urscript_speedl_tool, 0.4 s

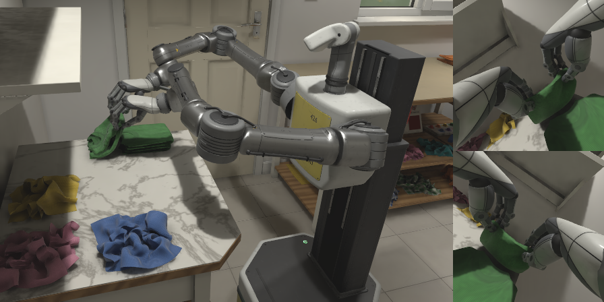R -339 552 1231, -49 82 -30, -69 -58 -44, 4, tips 18 45 132, 24 64 135, 6 65 135, -11 61 132. L -308 551 1134, -58 82 -4, 81 58 6, 3, tips 18 -45 132, 25 -63 135, 6 -64 135, -11 -59 132. Base. Camera 1457, 2 49 87, 100 -5 0

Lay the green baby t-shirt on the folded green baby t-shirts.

speedl(in_tool([0.009, -0.021, -0.038, 0.00, 0.00, 0.00]), a=5) # right
rq_move(255) # right
set_thumb([0.000, 0.000, 0.000]) # right
set_index([0.000, 0.000, 0.000]) # right
set_middle([0.000, 0.000, 0.000]) # right
set_ring([0.000, 0.000, 0.000]) # right
speedl(in_tool([0.011, 0.021, -0.038, 0.00, 0.00, 0.00]), a=5) # left
rq_move(255) # left
set_thumb([0.000, 0.000, 0.000]) # left
set_index([0.000, 0.000, 0.000]) # left
set_middle([0.000, 0.000, 0.000]) # left
set_ring([0.000, 0.000, 0.000]) # left
set_base([0.000, 0.000, 0.000])
